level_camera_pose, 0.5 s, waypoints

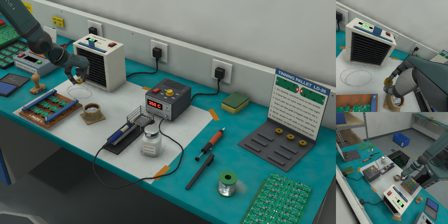R -317 796 1266, -8 98 18, 91 0 42, 9, tips 15 30 124, 16 64 125, 6 45 63. Base. Camera 917, 0 60 80, 100 0 0
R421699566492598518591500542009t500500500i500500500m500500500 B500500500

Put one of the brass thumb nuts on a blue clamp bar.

R421699567492598518591500542000t501507498i501493498 B466500507
